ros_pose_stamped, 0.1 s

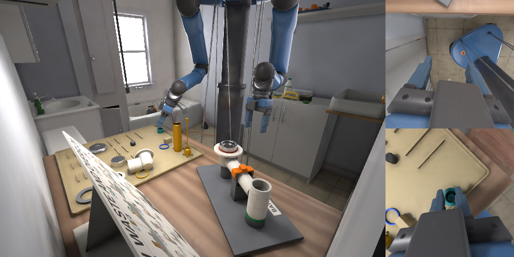R 244 -334 906, 19 -46 -86, -92 -39 0, 24. L 308 155 970, 11 -3 -99, -64 -77 -5, 70. Base. Camera 1064 120 1268, -88 -28 -39, -30 95 -1
right_pose: {position: {x: 0.2440, y: -0.3339, z: 0.9063}, orientation: {x: 0.805, y: -0.533, z: 0.216, w: 0.145}}
right_gripper: {position: 0.0240}
left_pose: {position: {x: 0.3082, y: 0.1545, z: 0.9704}, orientation: {x: -0.938, y: 0.341, z: -0.059, w: 0.007}}
left_gripper: {position: 0.0700}
base: {forward: 0.0000, left: 0.0000, turn_left: 0.000}

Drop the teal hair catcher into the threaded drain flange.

right_pose: {position: {x: 0.2442, y: -0.3339, z: 0.9031}, orientation: {x: 0.805, y: -0.533, z: 0.217, w: 0.144}}
right_gripper: {position: 0.0001}
left_pose: {position: {x: 0.3081, y: 0.1547, z: 0.9705}, orientation: {x: -0.938, y: 0.341, z: -0.059, w: 0.007}}
base: {forward: 0.0000, left: -0.0001, turn_left: 0.000}
